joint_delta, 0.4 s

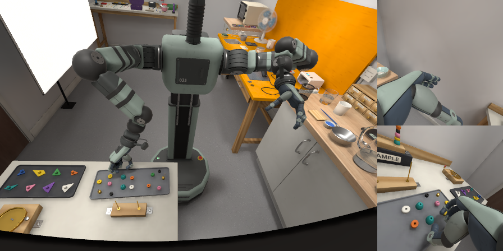R joints 111 28 34 124 69 39 75, 451 -280 32, 29 14 -95, 45 -90 0, 15, tips 14 20 91, 14 59 91, 5 36 63, -9 34 55. L joints 135 80 85 144 76 18 43, 457 261 351, 60 -61 -52, -68 -73 8, 81, tips 13 10 103, 18 -89 104, 3 -89 105, -11 -90 102. Torso joints 773. Base. Camera 861 -95 682, -72 11 -68, 7 99 9

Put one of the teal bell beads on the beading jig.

R494495501492501494506501t500499500i500500500m500500500r500500500 L500500500500499500499500 B500500500
